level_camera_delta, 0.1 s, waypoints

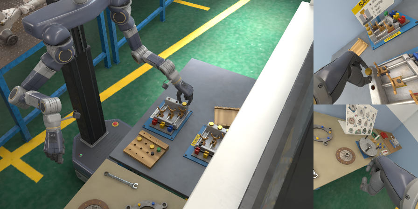R -425 1136 807, 0 100 0, 9 0 -100, 10, tips 18 29 106, 18 65 108, 6 43 74, -10 40 66, -21 39 59. L 137 1271 1268, 0 100 0, -92 0 38, 17, tips 15 -22 125, 15 -64 126, 7 -44 74, -10 -40 66, -22 -39 60. Base. Camera 1358, -1 71 70, 100 2 0

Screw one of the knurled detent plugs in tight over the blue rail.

R500501499500500500501t500499500i500500500m500500499r500499499l501500500 L499501500500501500495t501496499i501506498m499500500r500500500l500500500
